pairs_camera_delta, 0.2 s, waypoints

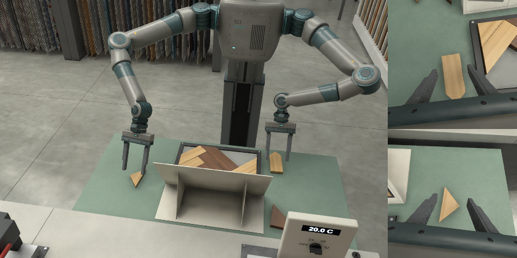R -258 173 1500, -15 98 15, -95 -19 24, 77. L 377 129 1582, -6 98 17, -99 -8 10, 77. Base. Camera 1953, 0 -79 -61

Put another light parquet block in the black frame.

R: position x=+0 y=+0 z=+0 | L: position x=+0 y=+14 z=+11 rotation rx=+0.0 ry=+0.0 rz=+0.1 | base forward=+0 left=+0 turn_left=+0.0
